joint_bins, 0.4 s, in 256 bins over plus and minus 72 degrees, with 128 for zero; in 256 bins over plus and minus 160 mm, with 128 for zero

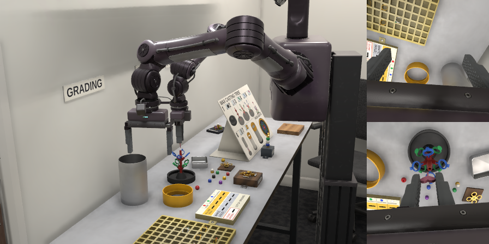R joints 106 11 -114 90 -69 16 -12, 483 -15 173, -1 0 -100, 0 -100 0, 22. L joints 141 54 -147 95 -76 26 -150, 485 398 272, 0 0 -100, 100 0 0, 110. Torso joints 822. Base. Camera 134 1566 696, 20 -94 -27, -98 -20 -2

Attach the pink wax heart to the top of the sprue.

128 127 128 127 128 127 129 48 128 128 128 128 128 128 128 255 128 128 128 128
